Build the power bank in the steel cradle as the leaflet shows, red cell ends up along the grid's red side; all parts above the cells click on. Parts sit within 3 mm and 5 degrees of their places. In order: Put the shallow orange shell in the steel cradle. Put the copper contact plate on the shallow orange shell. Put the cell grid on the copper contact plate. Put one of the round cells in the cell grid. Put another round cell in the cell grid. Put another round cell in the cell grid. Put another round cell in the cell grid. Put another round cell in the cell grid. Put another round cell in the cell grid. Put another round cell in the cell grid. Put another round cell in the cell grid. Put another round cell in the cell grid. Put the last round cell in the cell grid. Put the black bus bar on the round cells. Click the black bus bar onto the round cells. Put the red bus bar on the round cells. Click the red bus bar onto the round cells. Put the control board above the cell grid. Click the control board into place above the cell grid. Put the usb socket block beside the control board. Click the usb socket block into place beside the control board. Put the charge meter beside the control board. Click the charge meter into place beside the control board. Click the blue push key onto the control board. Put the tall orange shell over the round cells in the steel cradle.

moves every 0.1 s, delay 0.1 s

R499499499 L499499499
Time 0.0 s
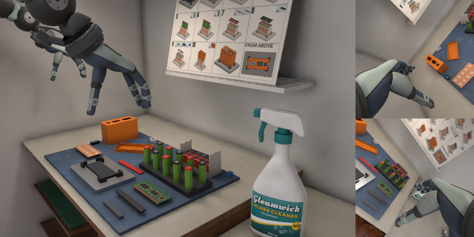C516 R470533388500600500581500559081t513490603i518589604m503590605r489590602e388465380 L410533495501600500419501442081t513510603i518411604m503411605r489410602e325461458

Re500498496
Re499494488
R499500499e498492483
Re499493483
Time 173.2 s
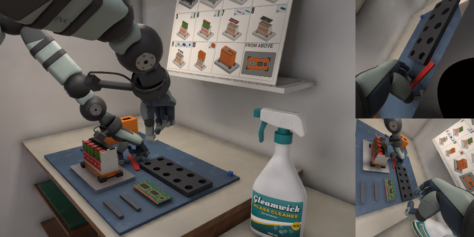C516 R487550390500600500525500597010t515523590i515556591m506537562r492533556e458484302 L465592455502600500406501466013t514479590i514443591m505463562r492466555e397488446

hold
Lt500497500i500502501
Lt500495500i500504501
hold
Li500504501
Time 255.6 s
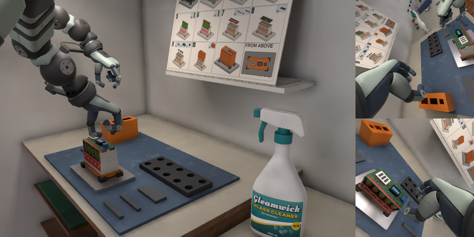C516 R453562427500600501578499562011t515523590i515557592m505536562r492534555e448476356 L443541489501600500405501531022t515483597i514435600m505463573r492466556e354487474

Lt498518500i505489500m501459517
Li503495499m502475503
Lm501489499
hold
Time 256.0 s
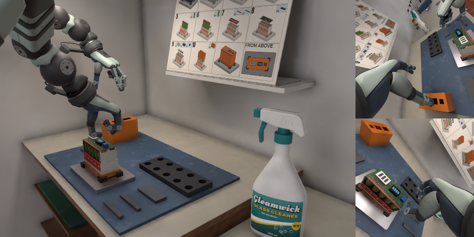C516 R453562427500600501578499562011t515523590i515557592m505536562r492534555e448476356 L443541489501600500405501531081t513510603i519414605m505414606r492466556e354487474

hold
hold
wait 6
R506497492500496501500 L500506502500504500500t500493501i500502500m500503500
R514494484500492500500 L501513507500508500500t500490501i500506500m500506500
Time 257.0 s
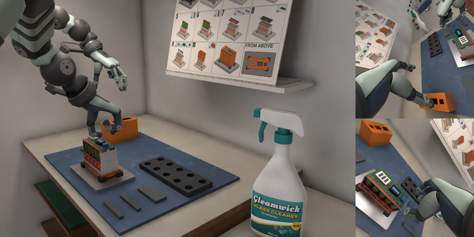C516 R453562427500600501578499562011t515523590i515557592m505536562r492534555e448476356 L443541489501600500405501531081t513510603i520412605m505410605r492466556e354487474

R524492475500488500500e527505459 L503520511500513500500i500509500m500509500
R530490469500485500500 L503525514501516500500t500494500i500509499m500511500
R531490467500483500500 L503529515501517500500t500494500i500503499m500506500
R531489467500483500500 L502529516500518500500i500504500m500505500
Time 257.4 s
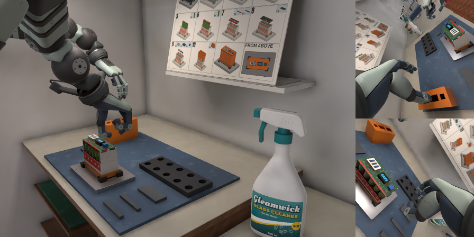C516 R462558417500600501566500575011t515523590i515557592m505536562r492534555e458478339 L444550495501600500412501548068t513500604i520422605m505419605r492466556e360492475

R530488467500483500500 L500528516500518500500t500493500i500504500
R530488468500483500500 L501527516500517500500t500499500i500502500m500503500
R530489468500483500500 L501522513500514500500
R529490469500483500500 L500516509501510500500
